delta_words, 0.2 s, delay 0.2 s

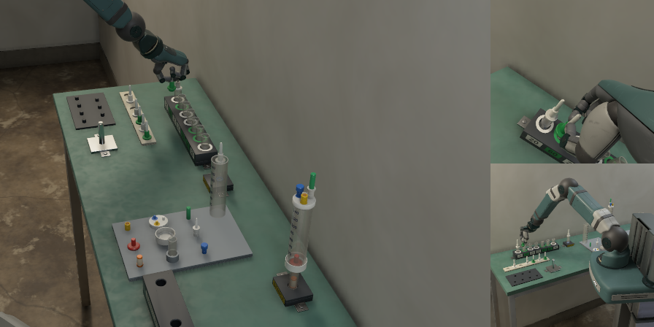R -153 872 1690, -2 98 18, 95 -4 31, 0, tips 17 36 106, 19 54 108, 7 44 64. Base. Camera 980, 3 56 83, 100 -6 0

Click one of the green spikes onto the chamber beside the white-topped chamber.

R right 28 down 2 near 6 cw 2 tipright 1t501506498i501494497m500501498 B500500500
